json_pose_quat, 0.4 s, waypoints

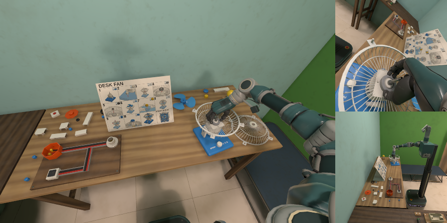R 512 -355 153, -1 -1 -100, 9 100 -1, 38, tips 14 20 124, 24 73 125, 6 74 125, -10 40 62, -21 39 57. Base. Camera 131 -21 727, 65 -12 -75, -19 -98 0
{"arm": {"position": [0.512, -0.355, 0.153], "rotation": [0.003, -0.043, -0.999, 0.003], "gripper": 0.038, "thumb": [0.014, 0.020, 0.124], "index": [0.024, 0.073, 0.125], "middle": [0.006, 0.074, 0.125], "ring": [-0.010, 0.040, 0.062], "little": [-0.021, 0.039, 0.057]}, "base": [0.000, 0.000, 0.000]}

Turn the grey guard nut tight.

{"arm": {"position": [0.511, -0.355, 0.153], "rotation": [-0.002, -0.408, -0.913, -0.001], "gripper": 0.023, "thumb": [0.020, 0.061, 0.109], "index": [0.021, 0.051, 0.119], "middle": [0.005, 0.052, 0.118], "ring": [-0.010, 0.041, 0.058], "little": [-0.021, 0.040, 0.053]}}
